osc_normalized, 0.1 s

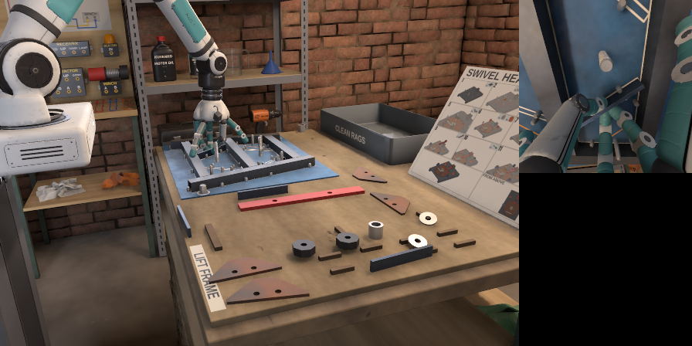R 476 264 35, -7 1 -100, -55 83 5, 3, tips 0 -9 146, 111 -36 129, 7 8 147, -6 8 147, -111 -36 129. Base. Camera 245 -982 394, 27 90 -33, 95 -30 -4

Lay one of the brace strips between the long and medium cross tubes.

[0.000, 0.000, 0.029, 0.000, 0.000, 0.000, 0.94, 0.000, 0.000, 0.000, 0.000, 0.000, 0.000, 0.000, 0.000, 0.000, 0.000, 0.000, 0.000, 0.000, 0.000, 0.000, 0.000, 0.000, 0.000]
